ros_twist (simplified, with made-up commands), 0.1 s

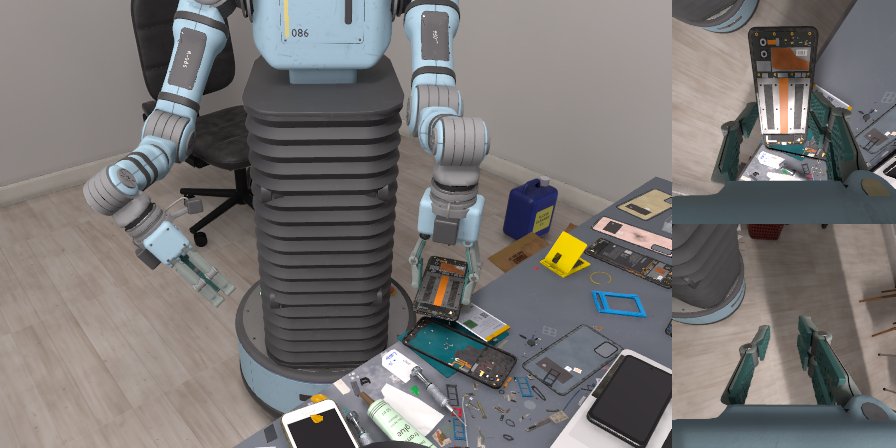R 439 -188 -16, 1 59 -81, 87 40 30, 36. L 523 176 50, -1 1 -100, 36 93 0, 64. Camera 1183 -4 568, -85 2 -53, 3 100 0

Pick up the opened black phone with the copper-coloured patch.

right_twist: {linear: {x: 0.003, y: 0.127, z: 0.013}, angular: {x: 0.58, y: 0.69, z: -0.81}}
right_gripper: {position: 0.036}
left_twist: {linear: {x: 0.000, y: -0.108, z: 0.008}, angular: {x: 0.04, y: 0.00, z: 1.77}}
left_gripper: {position: 0.056}
